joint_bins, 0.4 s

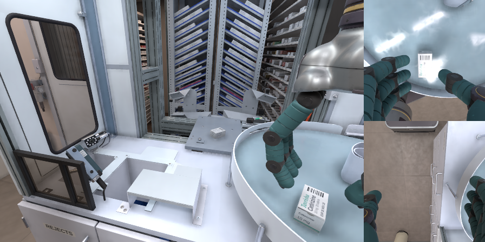R joints -21 41 16 88 -30 67 -40, 640 127 300, 0 0 -100, 0 100 0, 202, tips 0 -119 232, 37 116 235, 0 116 235, -37 116 235. L joints 23 15 6 109 -26 53 150, 563 444 246, 0 0 -100, 88 -47 0, 65, tips 0 48 232, 37 -45 235, 0 -46 235, -37 -45 235. Torso joints 68. Camera 382 153 449, -23 89 -38, 97 25 0

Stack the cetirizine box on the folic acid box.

128 128 128 128 128 128 128 255 128 128 128 128 128 128 128 128 128 128 128 128 128 136 125 132 124 116 131 77 128 127 128 128 130 128 128 130 128 128 130 128 128
